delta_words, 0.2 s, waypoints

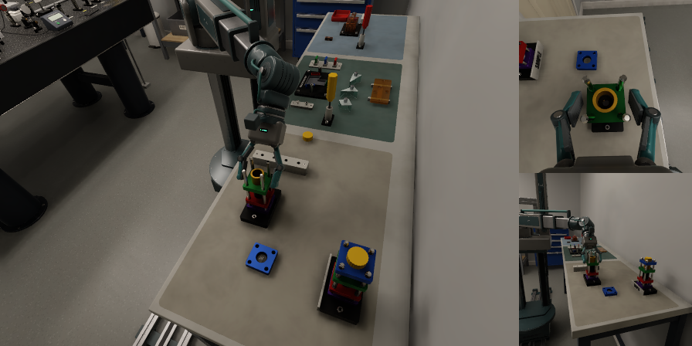R -43 459 389, -26 72 -65, -93 0 37, 68. Camera 572, -6 75 66, 100 8 0

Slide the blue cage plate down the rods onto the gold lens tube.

R left 2 up 57 near 4 tipaway 0 open 5
